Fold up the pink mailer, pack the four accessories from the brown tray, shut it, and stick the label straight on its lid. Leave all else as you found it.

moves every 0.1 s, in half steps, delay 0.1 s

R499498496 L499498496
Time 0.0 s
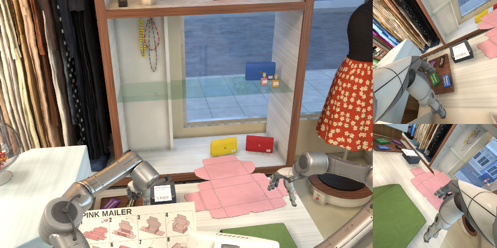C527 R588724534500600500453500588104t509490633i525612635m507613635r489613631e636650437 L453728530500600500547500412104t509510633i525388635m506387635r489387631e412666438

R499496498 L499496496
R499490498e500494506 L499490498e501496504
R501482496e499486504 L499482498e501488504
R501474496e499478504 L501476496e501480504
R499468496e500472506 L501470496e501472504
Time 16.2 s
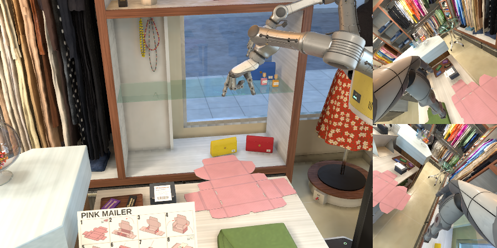C527 R596638727500600500401500487075t509490633i518611635m505552600r488550605e704564737 L552641599501600500599499513073t509510633i517388634m506453581r489456572e624580528

Rr500501489
Rm500500498r499500494
Rr499500497
hold
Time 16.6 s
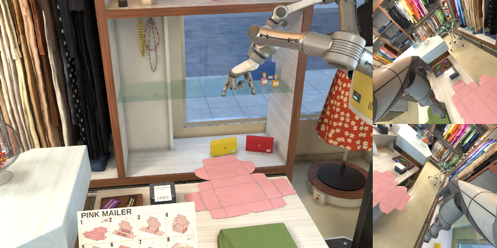C527 R596638727500600500401500487071t509490633i517608636m507547581r490544573e704564737 L552641599501600500599499513073t509510633i517388634m506453581r489456572e624580528

hold
L504500501502500499500
L508506505508498497500
L516516514516496492500
L524526525524492485500e490520497
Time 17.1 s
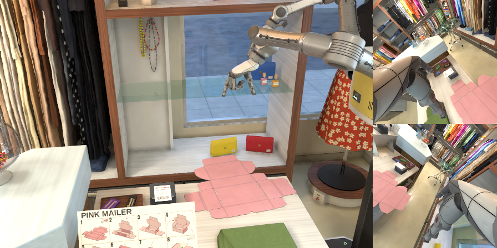C527 R596638727500600500401500487071t509490633i517608636m507547580r489543571e704564737 L552642600502600502599498513074t509510633i517388634m506453581r489456572e624581527

L530534536535488479500e490524495
L538536546544482474500e486536490
L543534555552476466500e484546485
L546528562559470457500e482554481
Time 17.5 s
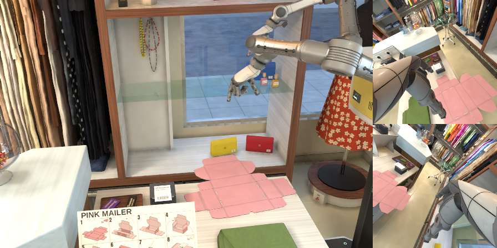C527 R596638727500600500401500487071t509490633i517608636m507547580r489543571e704565737 L559649609515595527596479520074t509510633i517388634m506453581r489456572e622586525

L544518563567464450500e485560476
L538508563573454442500e486568473
L527498556574446433500e487576471
L508488546574438422500e489582470
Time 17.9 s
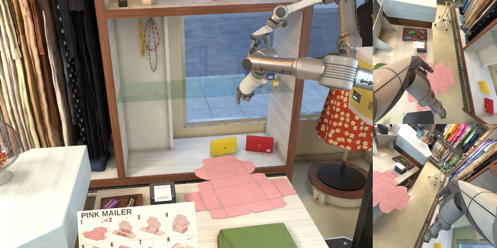C527 R596638727500600500401500487071t509490633i517608636m507547580r489543571e704565737 L568652626530562573573436524074t509510633i517388634m506453581r489456572e619597520

L487482530573430414500e493586469
L464486511572424406500e497594467
L440498488571420396500e502598465
L423522464566418389500e507596466
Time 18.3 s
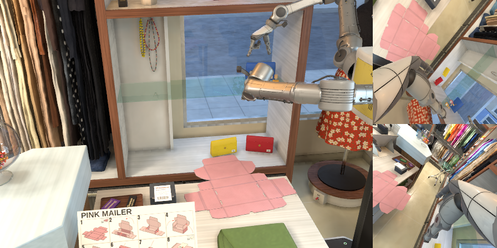C527 R596637727500600500401500487071t509490633i517608636m507547580r489543571e704564737 L564647635501501600510401501074t509510633i517388634m506453581r489456572e618614514

L414552440564416383500e515598465
L413584419560414378500e519598465
L425620404556416373500e524598468
L446652396554418372500e528596471
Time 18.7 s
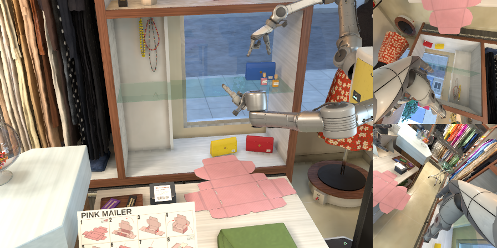C527 R596637727500600500401500487071t509490633i517608636m507547580r489543571e704564737 L543657622433489573449436443074t509510633i517388634m506453581r489456572e620633506

L473678395549420372500
L504694401545420371500
L523682415539420384500
L523634439530428413500e542608500
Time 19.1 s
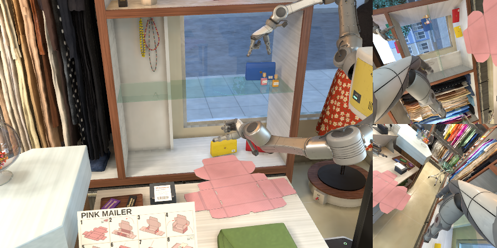C527 R596638727500600500401500487071t509490633i517608636m507547580r489543571e704565737 L535697599419550530473512405074t509510633i517388634m506453581r489456572e627652500

L518590455519438436500e544608510
R504498499 L522570454514446446500e543598514
L529566451511452449500e546590515
L535560451511458454500e544578516
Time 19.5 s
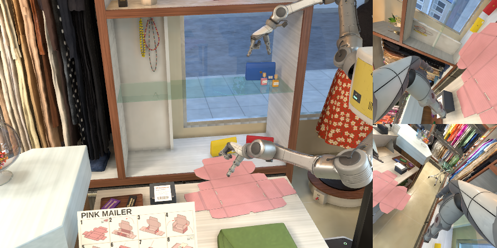C527 R596638727500600500401500487071t509490633i517608636m507547580r489543571e704565737 L540722587449585510531530410074t509510633i517388634m506453581r489456572e637673500

L539554454508462459500e541566515
L540548458508468463500e537554514
L538540463506476468500e532544512
L532530471504482475500e525534510
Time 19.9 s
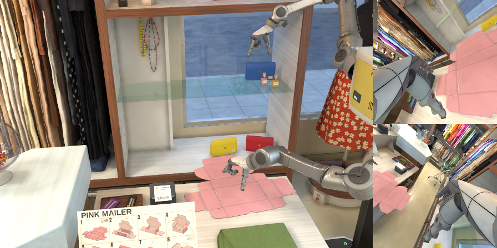C527 R596637727500600500401500487071t509490633i517608636m507547580r489543571e704564737 L549735577477597507563521425074t509510633i517388634m506453581r489456572e647688502

L524522479504486482500e516524509
L516512486502492489500e508512505
hold
hold
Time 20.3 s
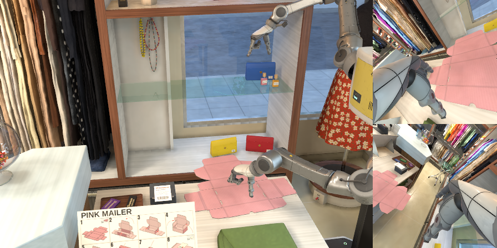C527 R596637727500600500401500487071t509490633i517608636m507547580r489543571e704565737 L555741572491599509573513433074t509510633i517388634m506453581r489456572e651693503

hold
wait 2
L503496497
L505496496
hold
